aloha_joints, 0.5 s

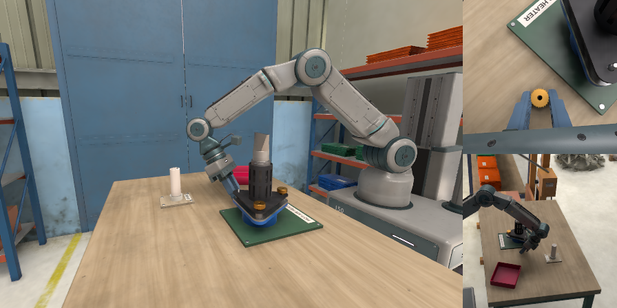R joints 16 44 -6 81 15 85 15, 539 -123 20, -38 35 -86, 67 74 0, 23. Torso joints 404. Camera 797 420 270, -39 -90 -20, -92 40 0
[0.272, 0.766, -0.110, 1.422, 0.261, 1.476, 0.270, 0.21, 0.404]

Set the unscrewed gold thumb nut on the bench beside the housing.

[0.272, 0.770, -0.109, 1.422, 0.262, 1.473, 0.269, 0.41, 0.404]
